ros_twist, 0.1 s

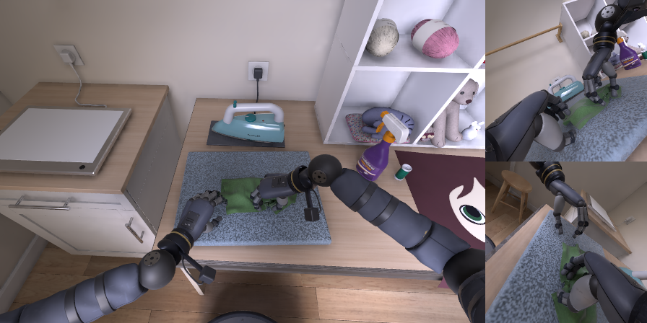R 457 -75 777, 4 2 -100, 21 98 2, 28, tips 15 28 123, 24 72 125, 6 71 125, -10 40 65, -22 39 58. L 431 62 800, 51 -38 -77, -75 23 -62, 29, tips 15 -25 124, 21 -69 125, 4 -69 125, -13 -70 121, -28 -72 109. Base. Head 0 50. Camera 127 0 1378, 64 0 -77, 0 -100 0

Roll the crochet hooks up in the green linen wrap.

right_twist: {linear: {x: -0.004, y: -0.004, z: 0.002}, angular: {x: 0.02, y: -0.01, z: 0.00}}
right_gripper: {position: 0.018}
right_thumb: {thumb_x: 0.005, thumb_y: 0.063, thumb_z: -0.017}
right_index: {index_x: -0.006, index_y: -0.035, index_z: -0.011}
right_middle: {middle_x: 0.000, middle_y: -0.034, middle_z: -0.011}
right_ring: {ring_x: 0.000, ring_y: -0.001, ring_z: -0.026}
right_little: {little_x: 0.003, little_y: 0.009, little_z: -0.022}
left_twist: {linear: {x: 0.000, y: 0.000, z: 0.000}, angular: {x: 0.00, y: 0.00, z: 0.00}}
left_gripper: {position: 0.029}
left_thumb: {thumb_x: 0.000, thumb_y: 0.000, thumb_z: 0.000}
left_index: {index_x: 0.000, index_y: 0.000, index_z: 0.000}
left_middle: {middle_x: 0.000, middle_y: 0.000, middle_z: 0.000}
left_ring: {ring_x: 0.000, ring_y: 0.000, ring_z: 0.000}
left_little: {little_x: 0.000, little_y: 0.000, little_z: 0.000}
cmd_vel: {linear: {x: 0.000, y: 0.000}, angular: {z: 0.00}}
head: {pan: 0.00, tilt: 0.00}
